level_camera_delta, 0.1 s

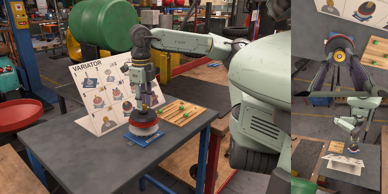R -20 356 739, 0 100 0, 50 0 86, 32. Camera 500, -1 41 91, 100 3 0

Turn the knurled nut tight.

R499500501501559501489
